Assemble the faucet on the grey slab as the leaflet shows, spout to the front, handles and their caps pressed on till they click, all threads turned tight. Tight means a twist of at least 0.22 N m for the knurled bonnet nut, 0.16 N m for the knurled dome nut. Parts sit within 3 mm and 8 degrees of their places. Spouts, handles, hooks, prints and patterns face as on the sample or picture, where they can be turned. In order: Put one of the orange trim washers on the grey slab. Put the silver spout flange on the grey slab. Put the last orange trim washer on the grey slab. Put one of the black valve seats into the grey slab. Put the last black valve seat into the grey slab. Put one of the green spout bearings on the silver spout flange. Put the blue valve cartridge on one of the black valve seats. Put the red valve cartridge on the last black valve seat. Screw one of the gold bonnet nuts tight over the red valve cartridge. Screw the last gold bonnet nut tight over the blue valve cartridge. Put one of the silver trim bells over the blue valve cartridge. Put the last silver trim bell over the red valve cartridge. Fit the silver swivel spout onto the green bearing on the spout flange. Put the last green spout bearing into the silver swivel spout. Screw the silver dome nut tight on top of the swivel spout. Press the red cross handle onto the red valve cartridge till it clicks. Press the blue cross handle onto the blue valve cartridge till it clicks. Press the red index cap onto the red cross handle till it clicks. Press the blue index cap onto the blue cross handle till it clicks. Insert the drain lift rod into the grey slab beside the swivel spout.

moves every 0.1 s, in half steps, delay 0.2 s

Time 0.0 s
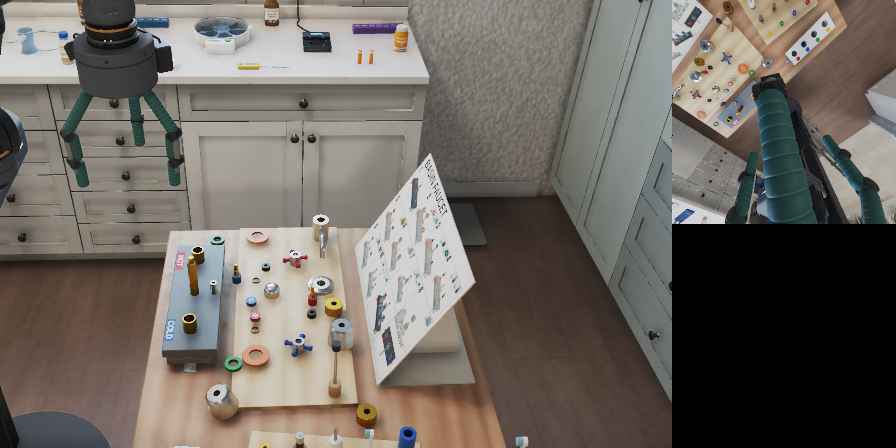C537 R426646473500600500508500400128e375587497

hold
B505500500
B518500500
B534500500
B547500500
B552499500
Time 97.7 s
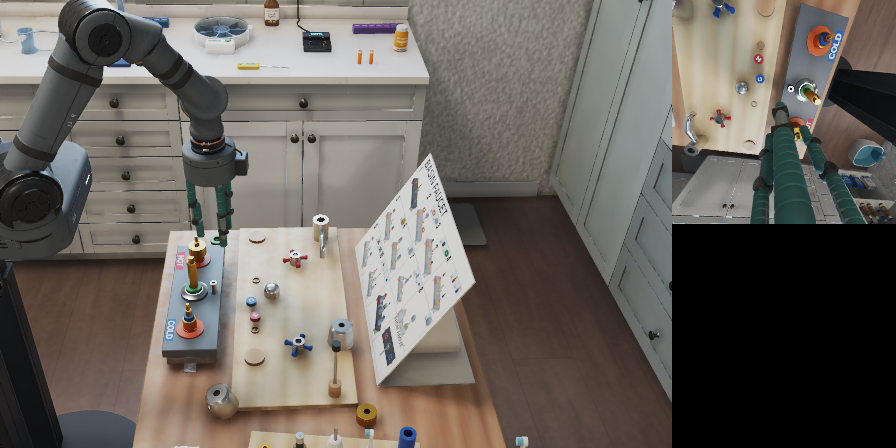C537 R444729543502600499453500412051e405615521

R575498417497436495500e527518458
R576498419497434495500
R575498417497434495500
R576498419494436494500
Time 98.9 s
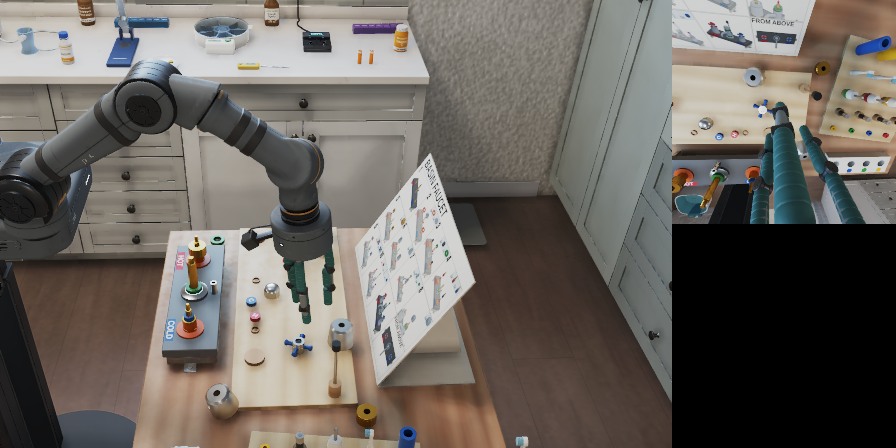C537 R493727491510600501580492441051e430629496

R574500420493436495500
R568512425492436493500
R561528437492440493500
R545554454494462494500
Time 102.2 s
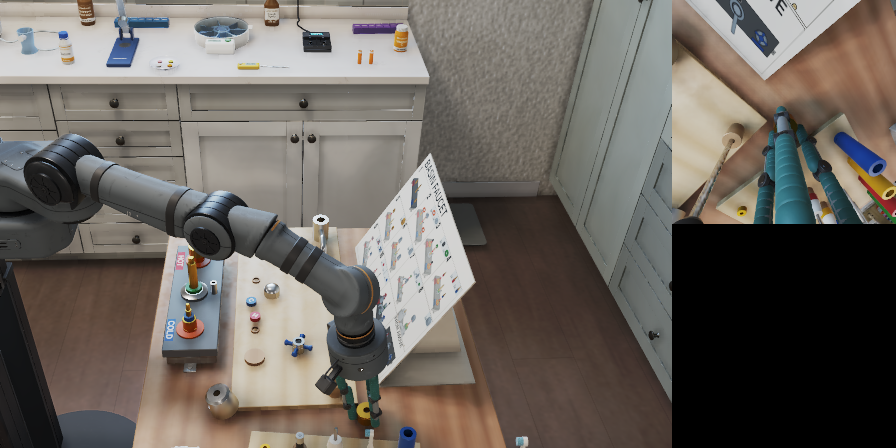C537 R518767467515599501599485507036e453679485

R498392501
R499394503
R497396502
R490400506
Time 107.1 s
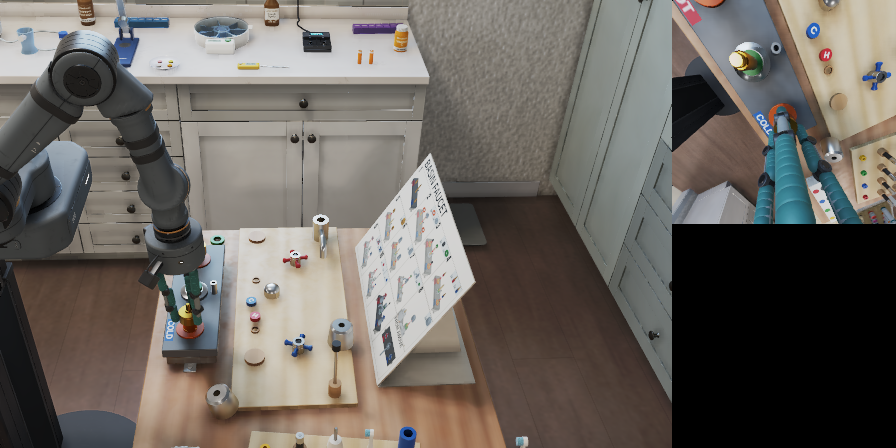C537 R432749508505600503594495535035e406621502

R500500500500500500510
hold
hold
hold
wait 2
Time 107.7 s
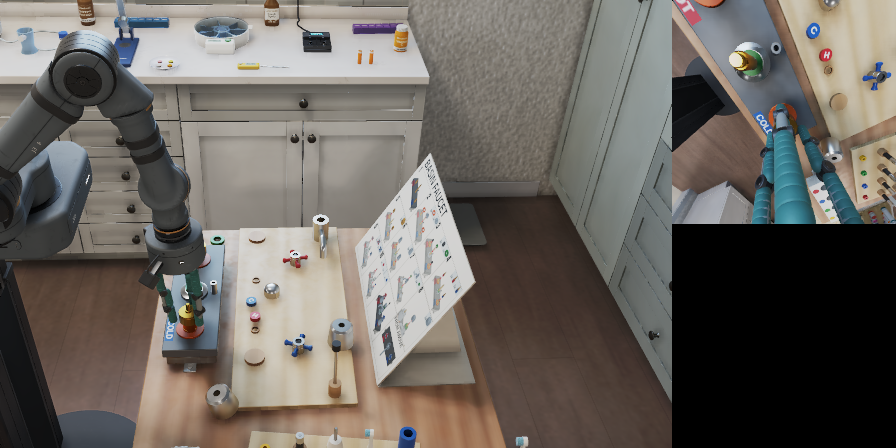C537 R432749508504600503594495535046e406622502

R500502500498500505500
R501506502496500509482
R501506502495500507500
hold
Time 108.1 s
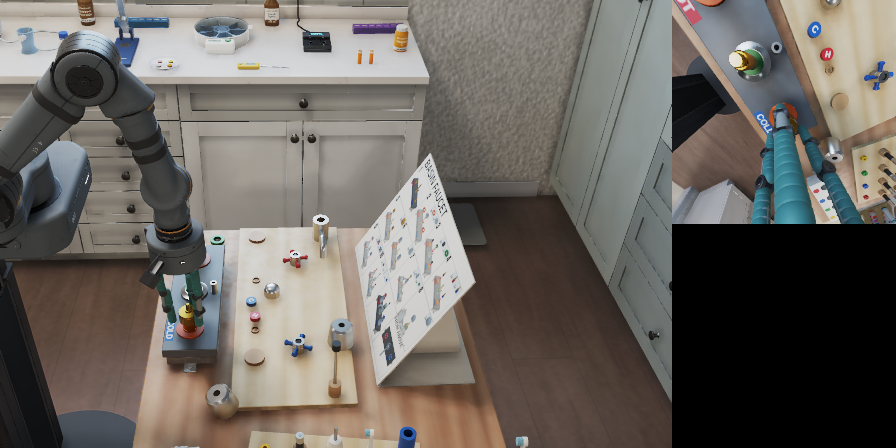C537 R432750508502600502594497535045e407622502

hold
hold
hold
hold
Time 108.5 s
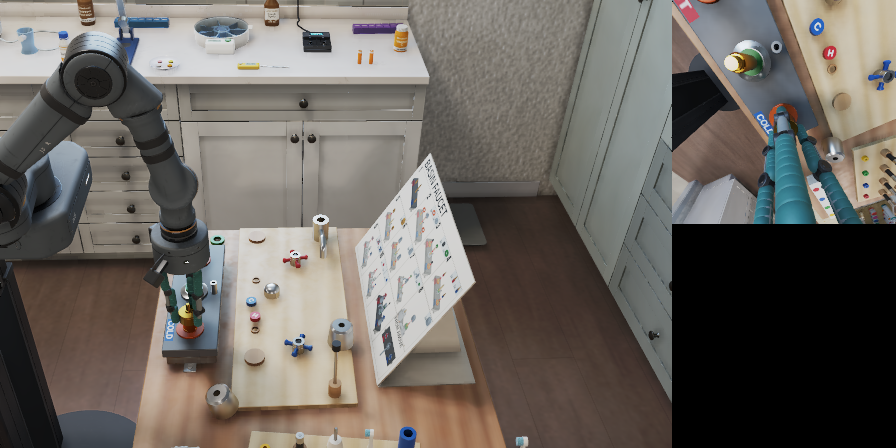C537 R432750508500600500594500535036e409622503

R500498500500500500490
hold
hold
hold
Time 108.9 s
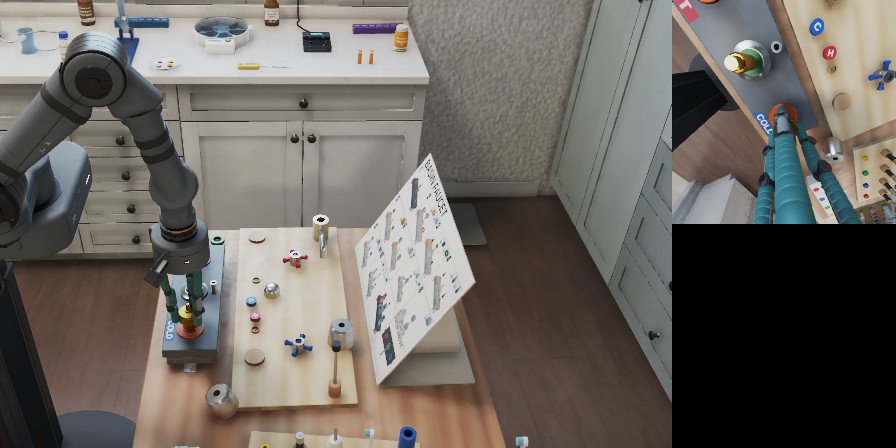C537 R432750508500600500594500535035e409622503

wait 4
R500498500
hold
hold
R498502501
R498504501
hold
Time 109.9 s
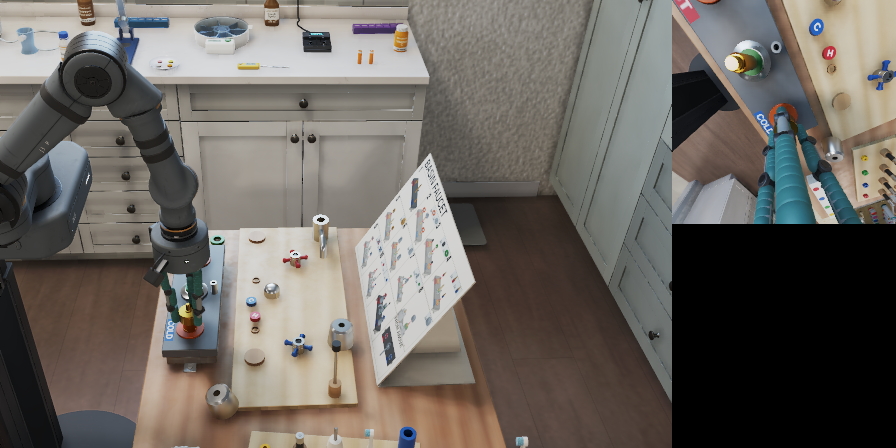C537 R432750508500600500594500535035e409622503

R500502500
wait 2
R500502500500544500505
R500502500500588500500
R500502500500606500500
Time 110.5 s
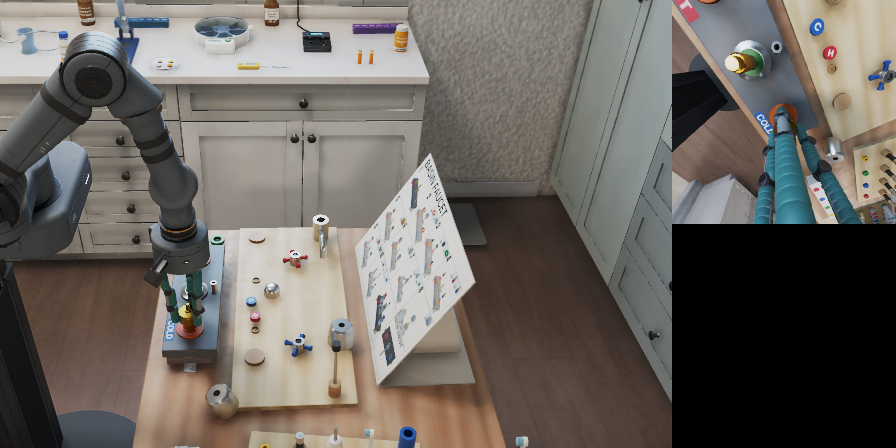C537 R432750508500600500594500535035e409622503

R500502500500608500500
R500502500500608500500e488506500
R500502500500608500500
R500502500500608500500
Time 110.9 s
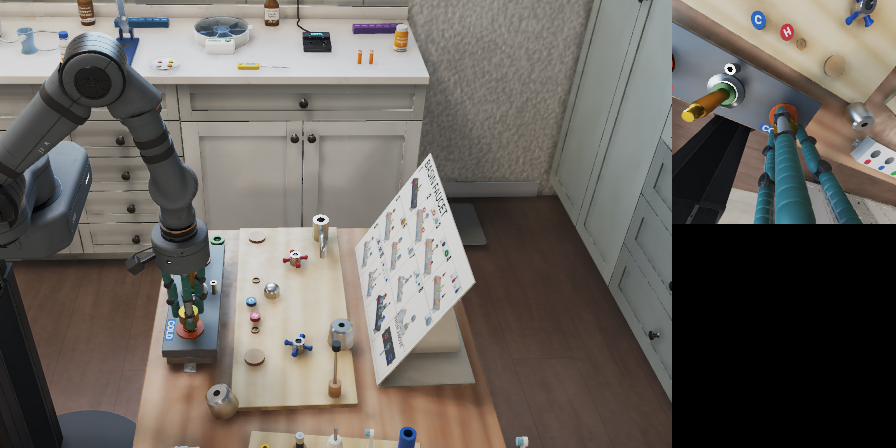C537 R432750508500600500594500466035e409623503

R500502500500608500500
R500502500500606500500
R500502500500606500500e493506499
R500502500500608500500
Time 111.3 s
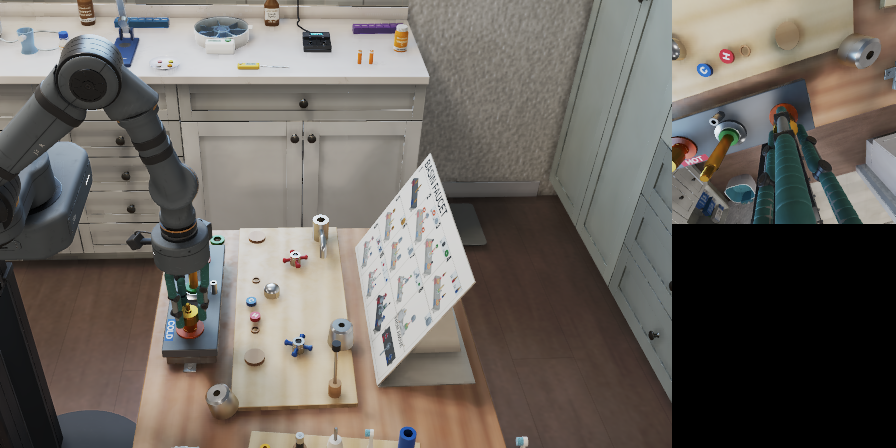C537 R432750508500600500541500409035e407624503

R500502500500608500500
R500502500500606500500
R498502501500606500500e491506500
R500502500500606500500
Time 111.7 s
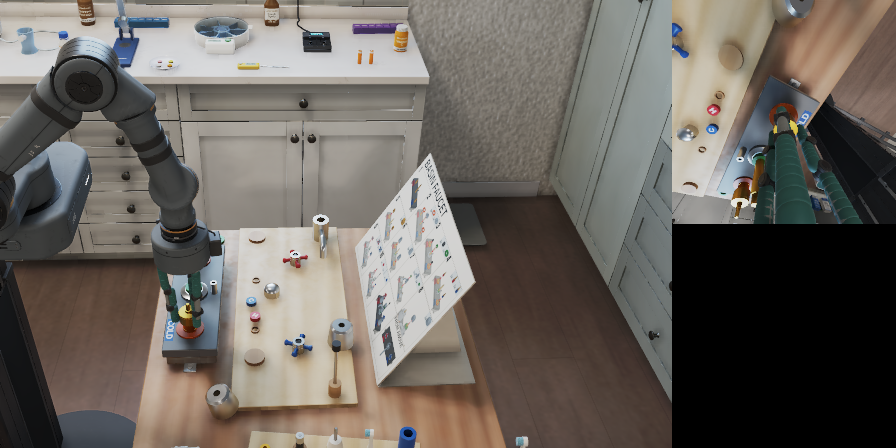C537 R432750508500600500464500407035e405624502

R500502500500608500500
R500502500500608500500
R500502500500606500500
R500502500500606500500e504496500
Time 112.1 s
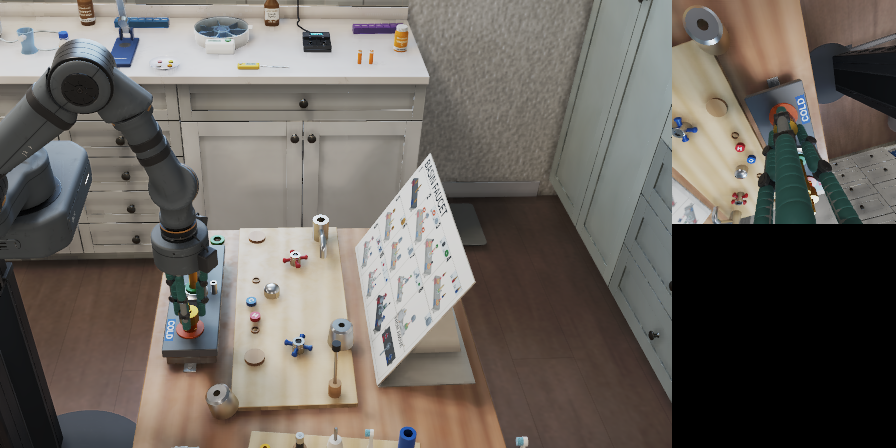C537 R432750508500600500408500460035e404625502

R500502500500606500500
R500502500500608500500
R500502500500608500500
R500502500500606500500
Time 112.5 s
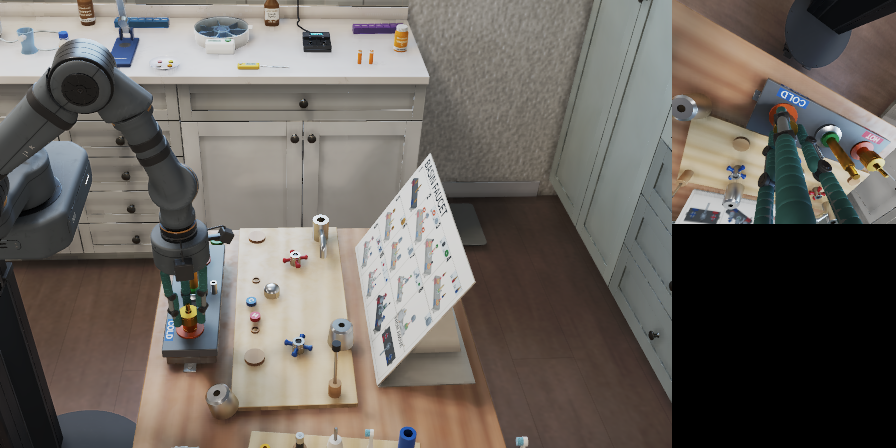C537 R432750508500600500407500536035e404625502

R500502500500600500510
R500502500500568500507
R500500500500522500500
R500500500500462500500
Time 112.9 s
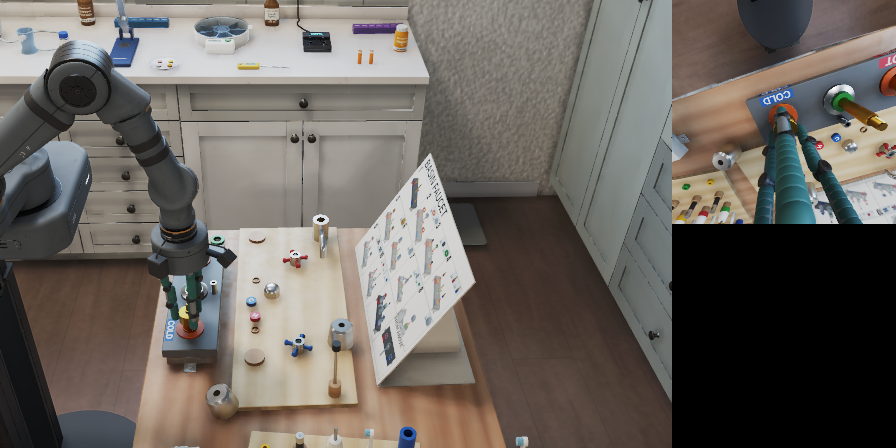C537 R432751508500600500459500591038e403626502

R500500500500414500500
R500500500500390500500
R500500500500386500500
R500500500500388500500
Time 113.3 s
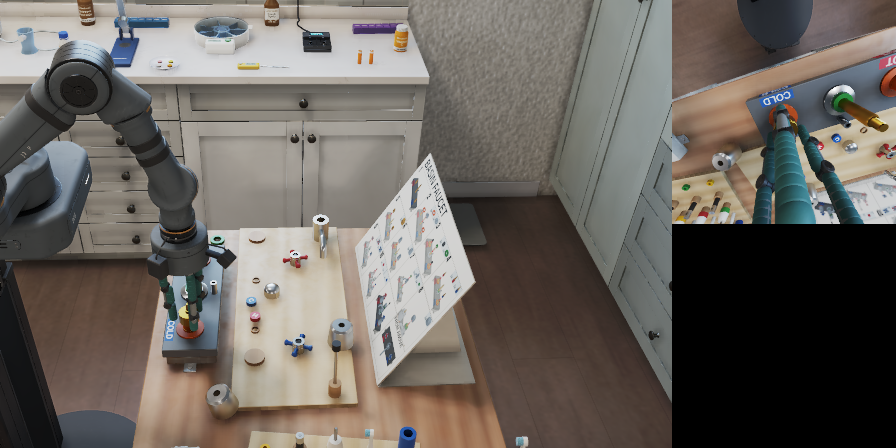C537 R432751508500600500443500582043e404626502

R501500502500388500500
R500500500500388500500e500498500
R502500499500386500500
R499500498500388500500
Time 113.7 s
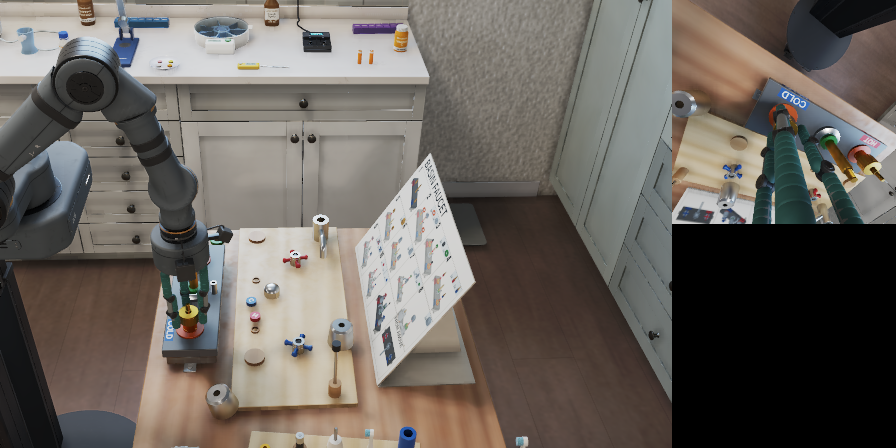C537 R432751508500600500401500512043e406624503

R500500500500388500500
R501500502500388500500
R500500500500386500500
R500500500500386500500
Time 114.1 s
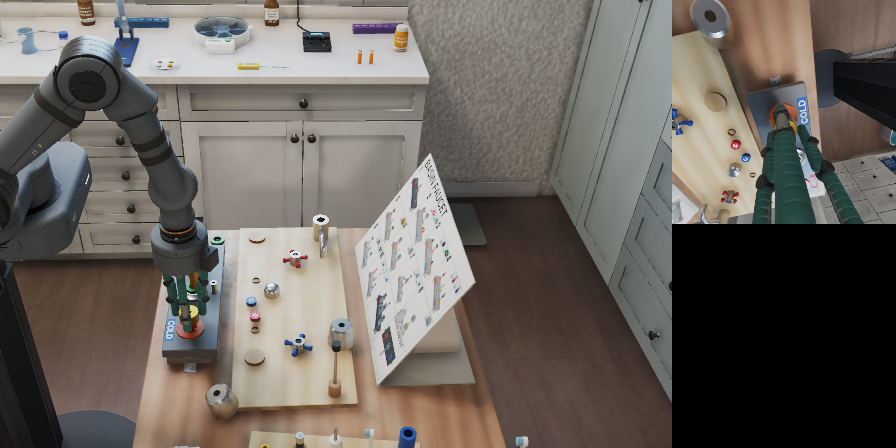C537 R432751508500600500424500435043e407624503

R500500500500388500500
R500500500500388500500
R500500500500388500500e502498499
R500500500500388500500
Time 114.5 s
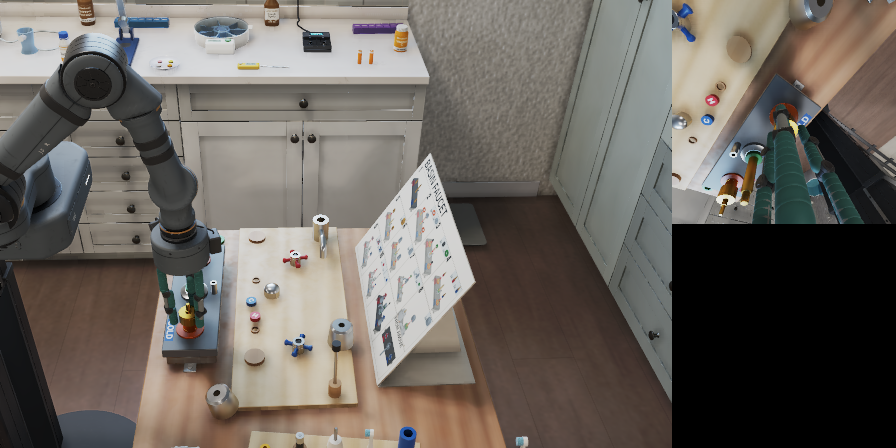C537 R432751508500600500498500400043e409623503

R500500500500388500500
R500500500498386501500
R500500500498386501500
R500500500500388500500
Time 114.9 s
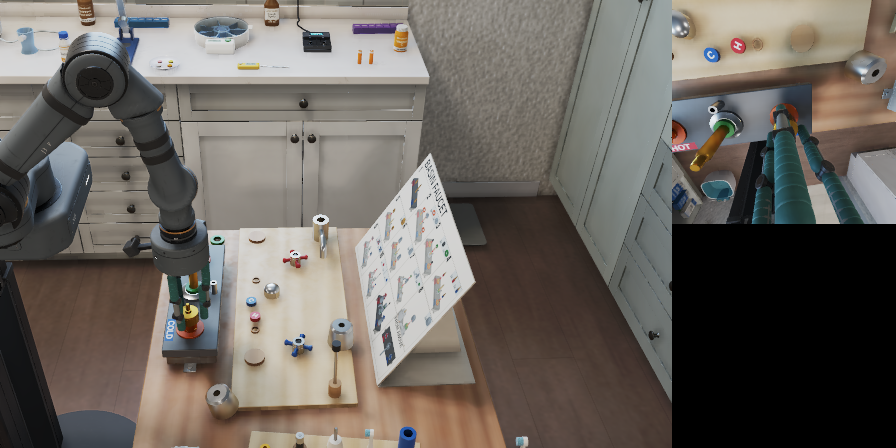C537 R432751508500600501572500431043e410623503

R500500500500388500500e497498499
R499500498500388500500
R500500500500388500500
R501500502500388500500
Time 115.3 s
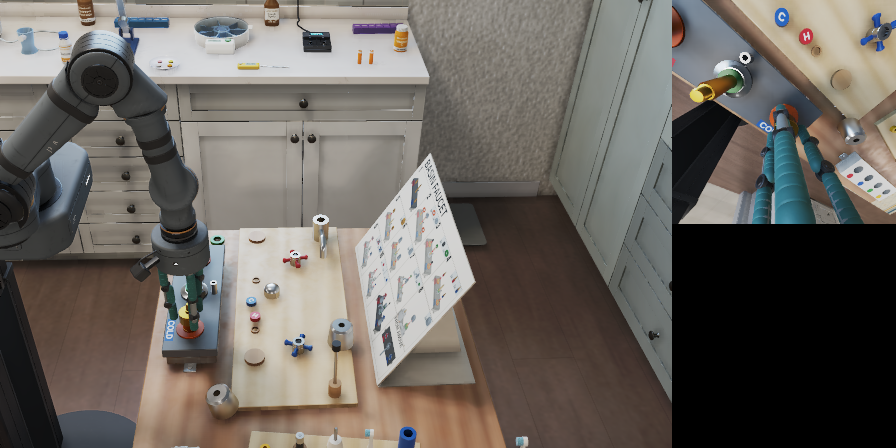C537 R432751508500600500600500508043e411622503

R500500500500386500500
R500500500500386500500
R500500500500396500500
R500500500500434500500
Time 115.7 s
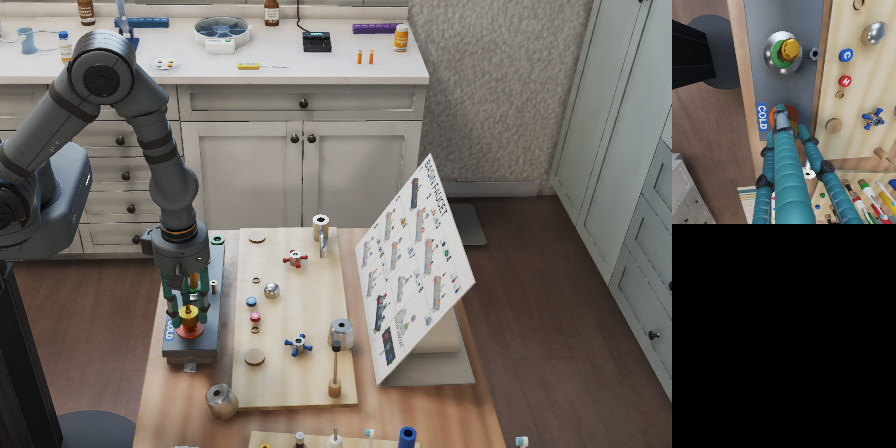C537 R432751508500600500561500579043e412622503

hold
R499500498499496498500
hold
R500500500
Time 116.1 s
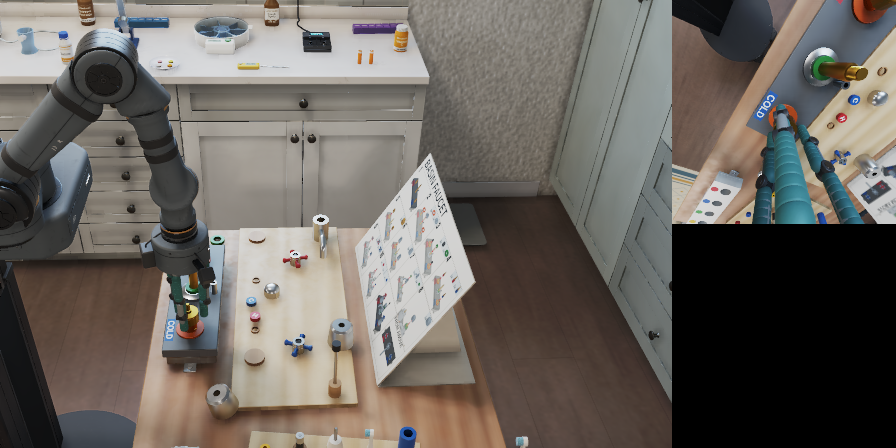C537 R432751508500600500515500599043e413622504

R501500502501500502488
R501500502501496502500
R500500500500502500500
R500500500500542500500e491506496
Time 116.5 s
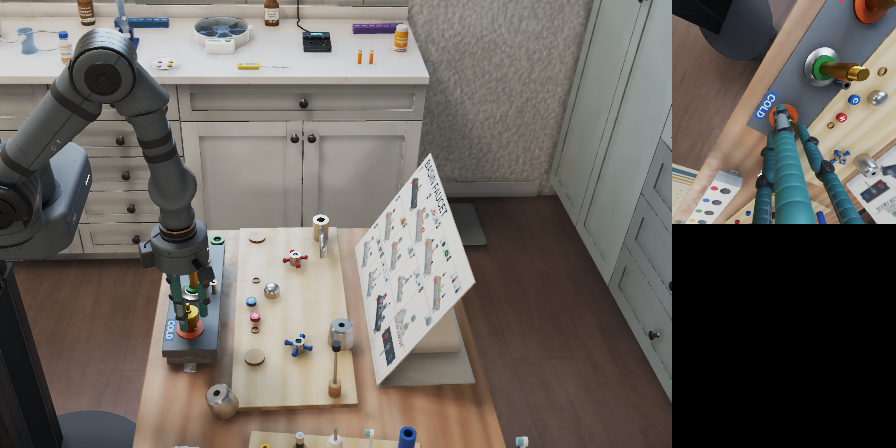C537 R432751508500600500515500599041e412621504

R500500500500586500500
R500500500500608500500
R500500500500612500500
R500500500500614500500
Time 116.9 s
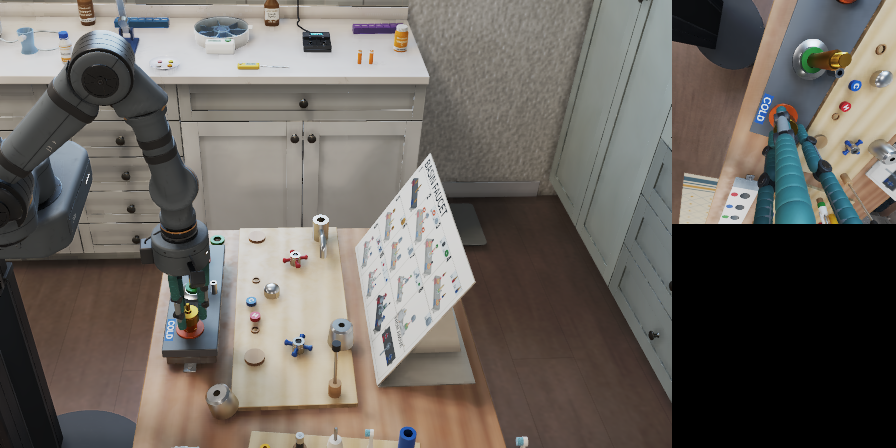C537 R432751508500600500543500590036e411622503

R500500500500614500500
R500500500500612500500
R500500500500612500500e492504498
R500500500500614500500
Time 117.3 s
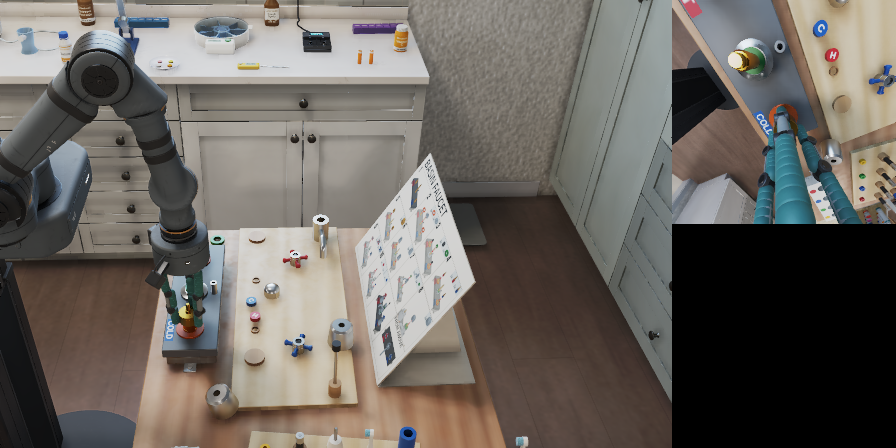C537 R432751508500600500596500528036e411622503

R500500500500614500500
R500500500500612500500
R500500500500612500500
R500500500500612500500
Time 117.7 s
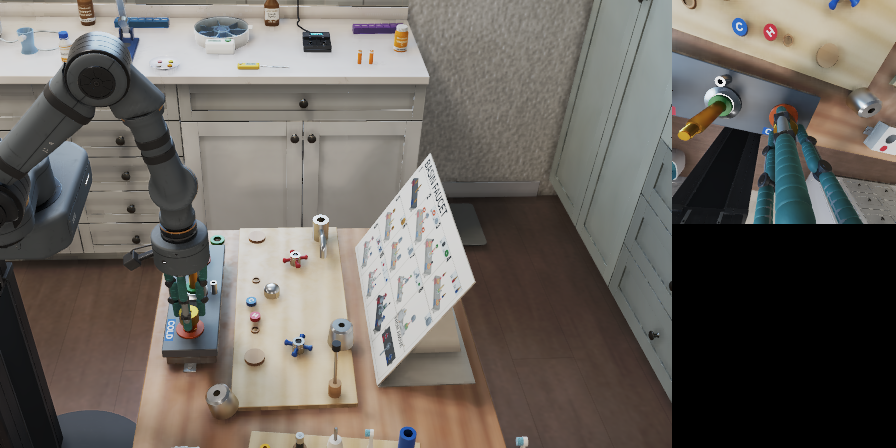C537 R432751508500600500585500448036e410623503

R500500500500612500500
R500500500500614500500
R500500500500614500500
R500500500500612500500
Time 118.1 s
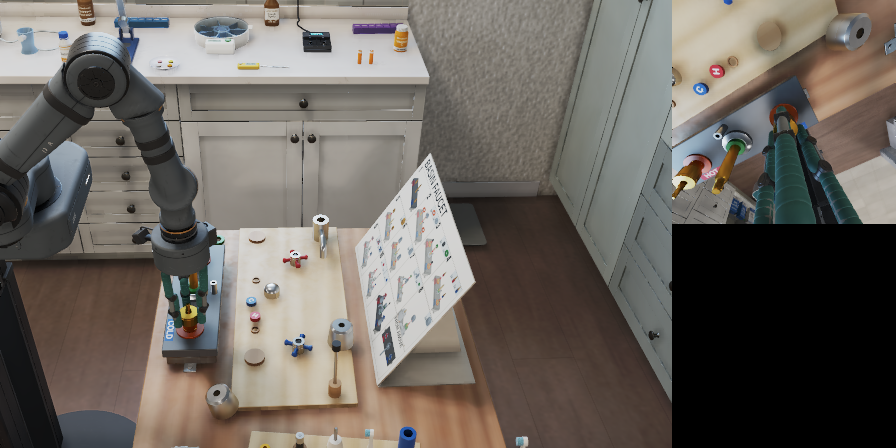C537 R432751508500600500519500402036e410623503

R500500500500612500500
R500500500500614500500
R500500500500614500500
R500500500500612500500e477510499
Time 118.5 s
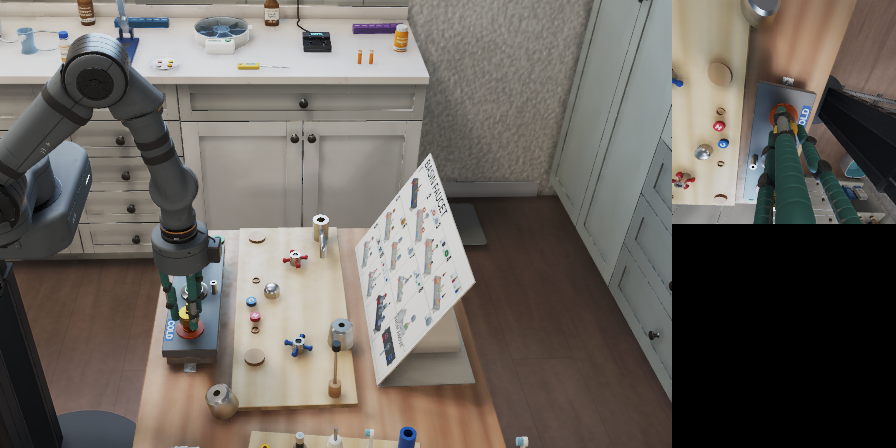C537 R432751508500600500440500420036e409623503

R500500500500612500500
R500500500499612498500
R500500500500614500500
R500500500500614500500
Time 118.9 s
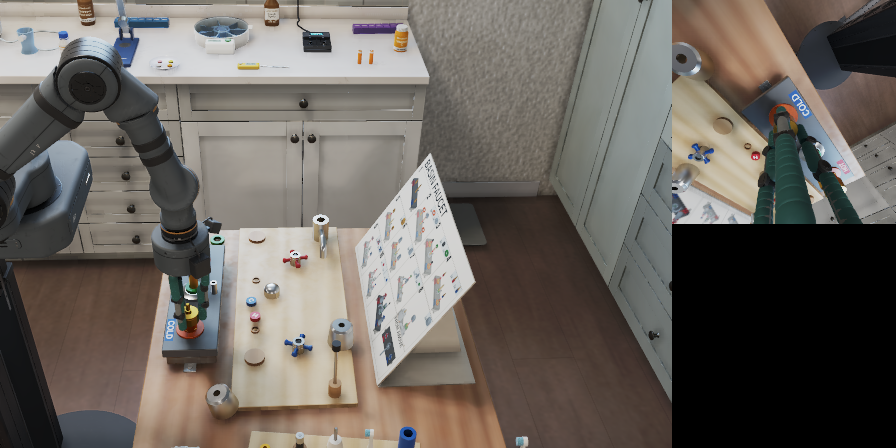C537 R432751508500600500400500491036e406625503

R500500500500612500500
R500500500500612500500
R500500500500606500510
R500500500500572500507e490504499
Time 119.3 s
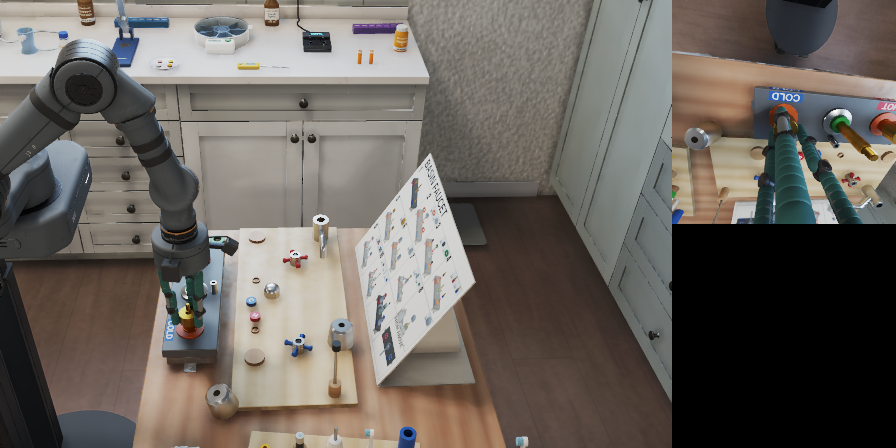C537 R432751508500600500426500568036e405625502

R500500500500524500500
R498500501500462500500
R500500500500414500500
R500500500500392500500
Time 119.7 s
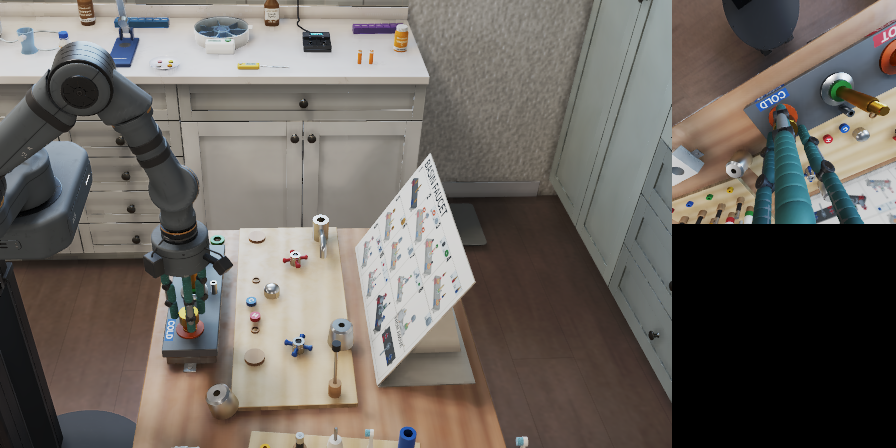C537 R432751508500600500469500595043e404626502

R500500500500386500500
R500500500500386500500
R500500500500388500500
R500500500500388500500e503496501
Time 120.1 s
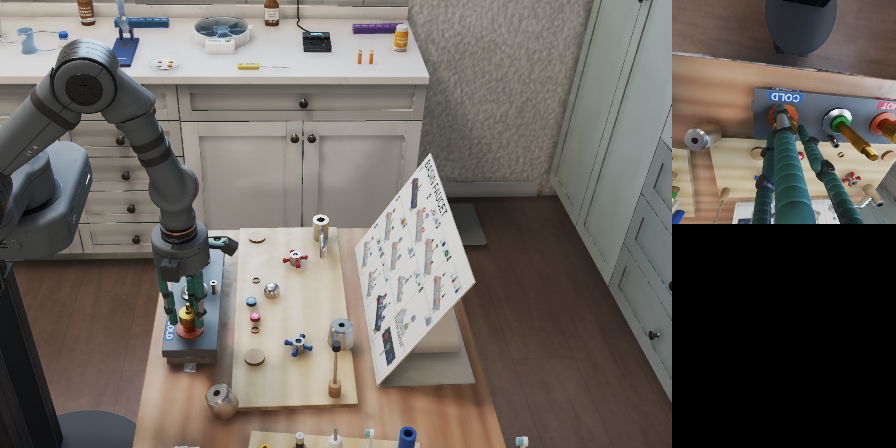C537 R432751508500600500414500551043e406625502

R500500500500386500500
R500500500500386500500
R500500500500388500500
R500500500500388500500
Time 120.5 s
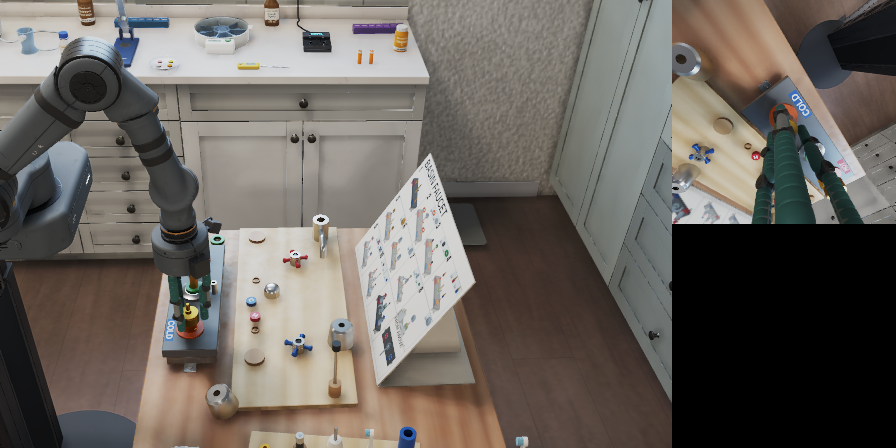C537 R432751508500600500404500471043e407624503

R500500500500388500500e501502502
R500500500500388500500
R500500500500388500500
R500500500500388500500
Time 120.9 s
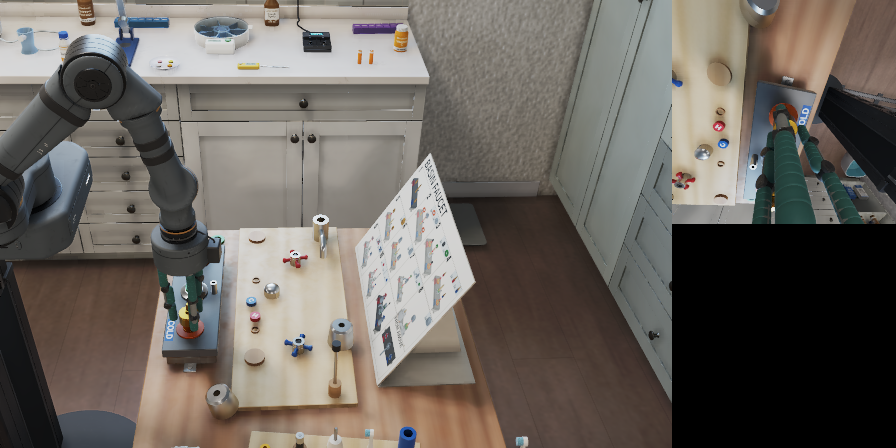C537 R432751508500600500458500409043e408624503

R502500499500386500500
R500500500500386500500
R500500500500388500500
R500500500500388500500e502500499
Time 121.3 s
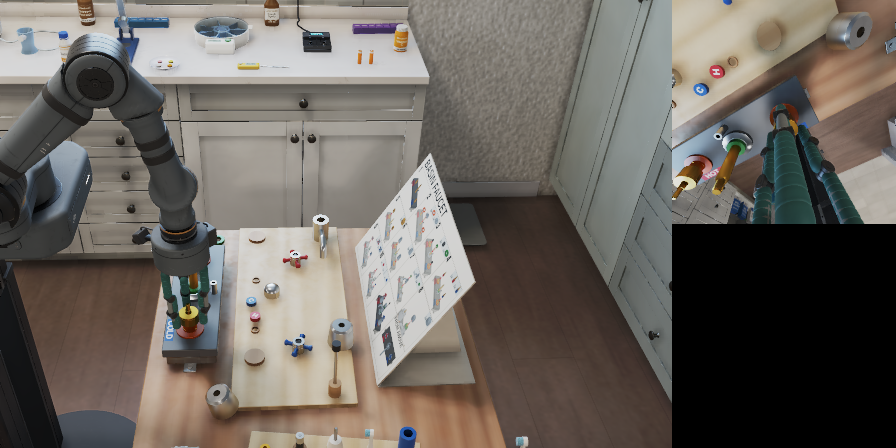C537 R432751508500600500539500408043e410623503

R500500500500388500500
R500500500500388500500
R500500500498386501500
R500500500497386499500
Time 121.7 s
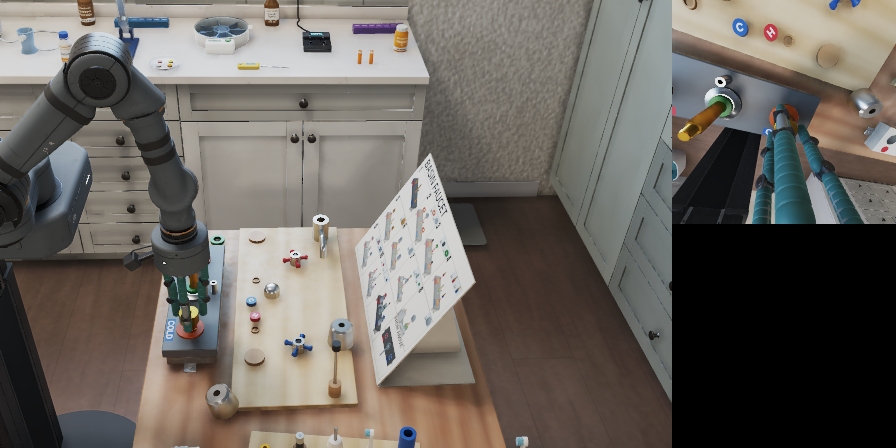C537 R432751508500600501594500467043e410623503

R500500500500388500500e503500501
R499500498500388500500
R500500500500388500500
R500500500500388500500
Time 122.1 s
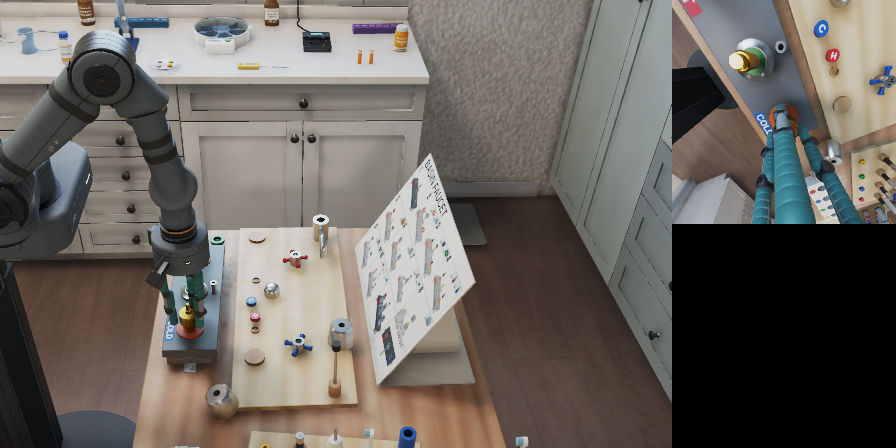C537 R432751508500600500588500548043e412622503

R501500502500394500500
R500500500500434500500
R500500500500476500500
hold
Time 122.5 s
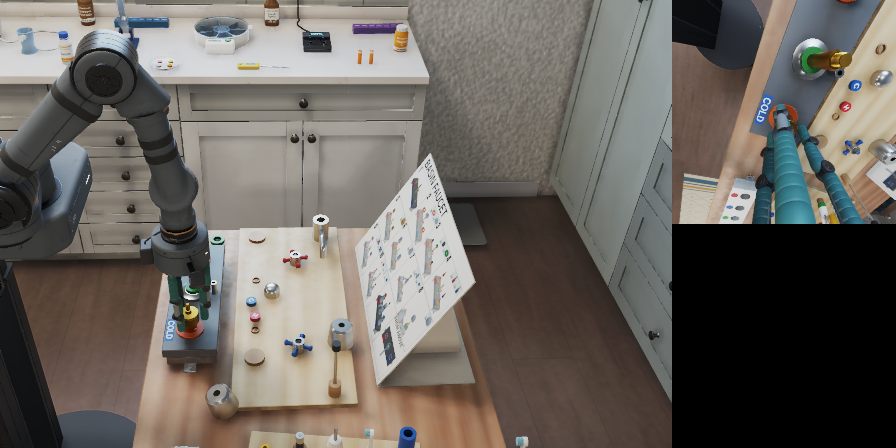C537 R432751508500600500526500597043e413622504

R500500500
hold
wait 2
R500502500
hold
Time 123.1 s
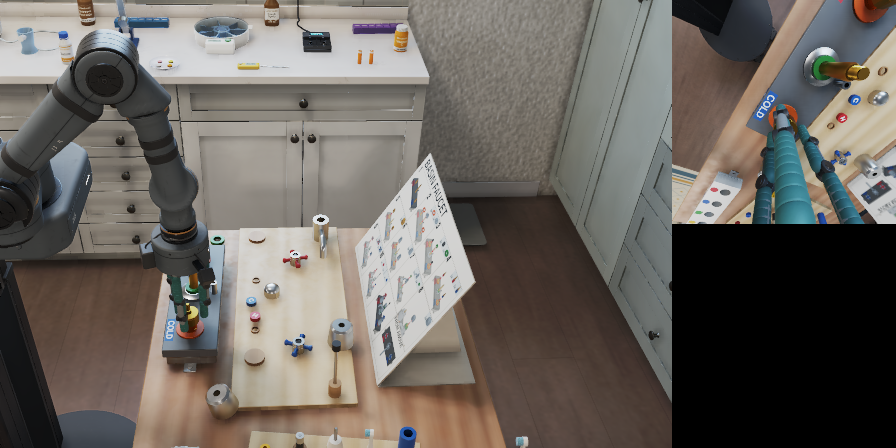C537 R432751508500600500515500599043e413622504

hold
hold
R499500498500496500488
R500500500500500500500
R500500500500540500500e495500498
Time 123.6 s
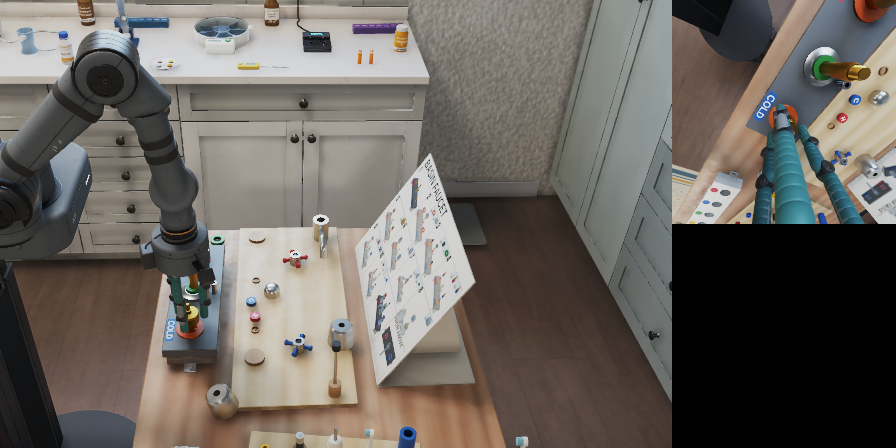C537 R432751508500600500515500599043e413622504

R498500501500586500500
R498500501500608500500
R500500500500612500494e495502498
R498500501500614500500
